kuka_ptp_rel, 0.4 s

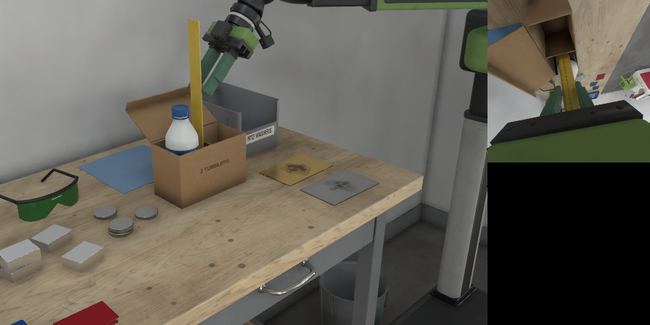R joints 39 104 32 -57 -48, 709 -396 234, 70 0 -72, 1 100 0, 33. Torso joints 818. Camera 1470 510 593, -64 -65 -41, -72 70 0

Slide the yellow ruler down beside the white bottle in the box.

PTP_REL {A1 0.14, A2 -1.9, A3 0.57, A4 0.34, A5 -0.44}
GRIP(0.4)
SET_torso({t1 -39.0})
